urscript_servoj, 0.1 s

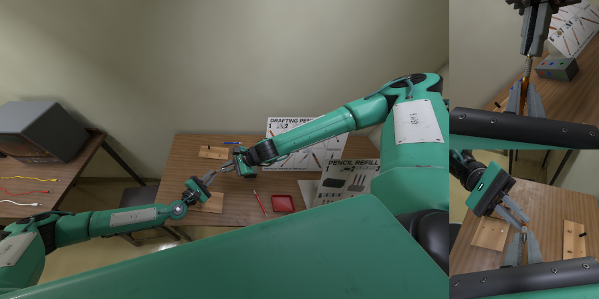R joints 95 50 -131 126 -144 15 -166, 457 -99 186, 24 69 -69, 95 -2 31, 10. L joints 46 35 -102 112 -63 -39 -110, 467 -46 142, 63 -77 -9, -62 -44 -65, 12. Torso joints 741. Camera 128 -19 745, 60 -15 -78, -24 -97 0
servoj([1.6499, 0.8737, -2.2852, 2.2057, -2.5144, 0.2597, -2.9044]) # right
rq_move(231) # right
servoj([0.8051, 0.6110, -1.7815, 1.9515, -1.0954, -0.6860, -1.9185]) # left
rq_move(228) # left
set_torso([0.741])

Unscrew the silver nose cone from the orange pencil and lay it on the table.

servoj([1.6932, 0.8474, -2.3390, 2.2091, -2.6264, 0.2442, -3.0307]) # right
rq_move(255) # right
servoj([0.8052, 0.6097, -1.7805, 1.9518, -1.0900, -0.6893, -1.9206]) # left
rq_move(255) # left
